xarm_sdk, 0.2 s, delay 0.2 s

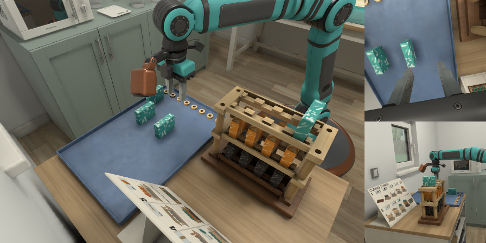R 776 -281 1017, -1 1 -100, -5 100 1, 42. Camera 1153 128 1436, -50 -51 -70, -71 71 -1
arm.set_servo_cartesian([775.7, -281.1, 1016.9, 179.7, -0.3, -177.2])
arm.set_gripper_position(322)

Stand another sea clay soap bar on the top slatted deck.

arm.set_servo_cartesian([787.8, -335.7, 927.0, 180.0, -0.3, -177.2])
